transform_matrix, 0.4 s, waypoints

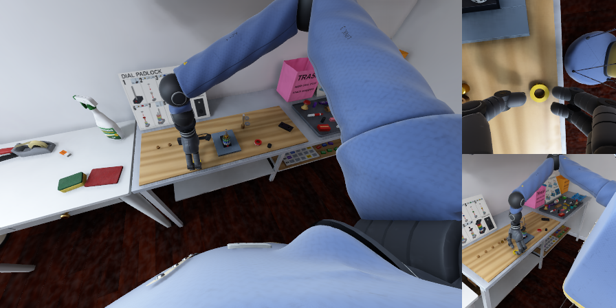R 582 54 35, -1 0 -100, -100 8 1, 41, tips 0 -33 159, 15 31 160, -15 31 160. Base. Camera 129 -19 638, 60 -13 -79, -21 -98 0
matrix: -0.076 -0.997 -0.007 0.582 -0.997 0.076 0.004 0.054 -0.003 0.007 -1.000 0.035; gripper: 0.041; thumb: 0.000 -0.033 0.159; index: 0.015 0.031 0.160; middle: -0.015 0.031 0.160
base: 0.000 0.000 0.000

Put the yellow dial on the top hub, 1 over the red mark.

matrix: -0.077 -0.997 -0.006 0.583 -0.997 0.076 0.004 0.054 -0.004 0.006 -1.000 0.011; thumb: 0.000 -0.032 0.159
